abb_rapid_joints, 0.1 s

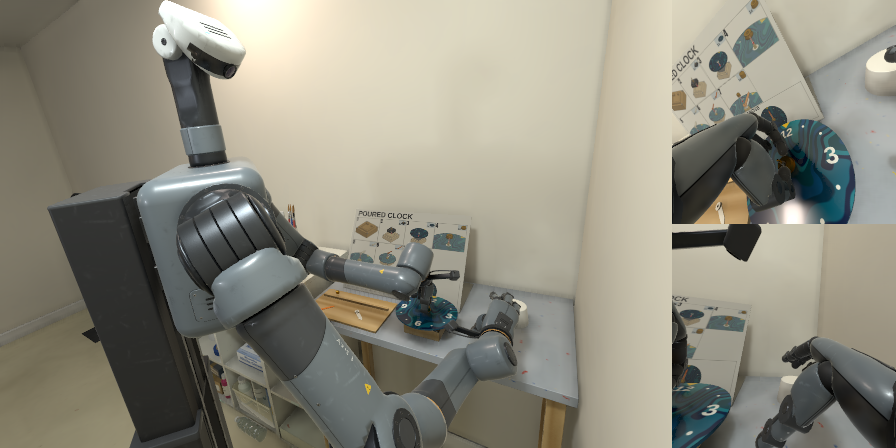R joints 20 24 -46 73 0 13 64, 626 1 77, 29 75 -60, 79 16 59, 96, tips 17 -13 122, 29 104 124, 6 107 125, -18 107 121. L joints 25 20 -52 97 -2 -109 111, 520 115 65, 0 -1 -100, -52 -86 1, 6, tips 17 -31 108, 25 -62 109, 6 -45 65, -13 -42 59. Torso joints 777. Base. Camera 105 -595 592, 24 92 -30, 95 -28 -11
T_ROB_R: MoveAbsJ [19.9,24.0,-45.6,72.5,0.2,13.2,64.3], vmax, fine, tool0;
T_ROB_R: g_MoveTo 96.0;
T_ROB_R: Set_thumb [16.8,-13.1,121.7];
T_ROB_R: Set_index [28.9,104.3,124.1];
T_ROB_R: Set_middle [5.6,107.1,124.7];
T_ROB_R: Set_ring [-18.0,106.9,121.4];
T_ROB_L: MoveAbsJ [25.0,20.4,-52.4,96.5,-2.2,-109.1,110.5], vmax, fine, tool0;
T_ROB_L: g_MoveTo 6.1;
T_ROB_L: Set_thumb [16.8,-30.5,107.9];
T_ROB_L: Set_index [25.3,-61.7,108.9];
T_ROB_L: Set_middle [5.6,-44.5,65.5];
T_ROB_L: Set_ring [-13.4,-41.7,58.6];
Set_torso [777.4];
Set_base [0.0,0.0,0.0];

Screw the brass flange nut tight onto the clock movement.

T_ROB_R: MoveAbsJ [19.9,24.0,-45.6,72.5,0.3,13.2,64.3], vmax, fine, tool0;
T_ROB_R: Set_thumb [17.0,-12.6,121.6];
T_ROB_R: Set_index [29.3,106.0,124.1];
T_ROB_R: Set_middle [5.6,107.4,124.6];
T_ROB_R: Set_ring [-17.6,106.9,121.5];
T_ROB_L: MoveAbsJ [25.0,20.4,-52.4,96.5,-2.1,-109.1,110.5], vmax, fine, tool0;
T_ROB_L: g_MoveTo 0.0;
T_ROB_L: Set_thumb [18.8,-34.5,105.9];
T_ROB_L: Set_index [25.3,-58.5,107.5];
T_ROB_L: Set_middle [5.6,-44.5,65.6];
T_ROB_L: Set_ring [-13.5,-42.1,58.2];
